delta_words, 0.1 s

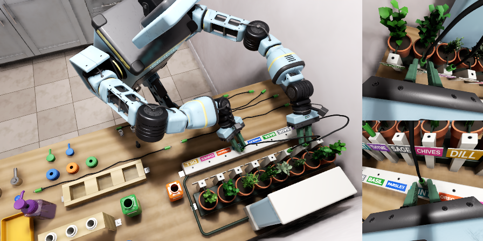R 269 911 371, 51 68 -53, -72 0 -70, 23. L 514 844 371, 25 67 -70, -94 0 -34, 23. Base. Camera 1833, 2 88 48, 100 -2 0

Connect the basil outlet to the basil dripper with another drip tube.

R left 22 up 20 away 24 ccw 1 L left 14 up 17 away 37 tipaway 1 cw 1 B500500500
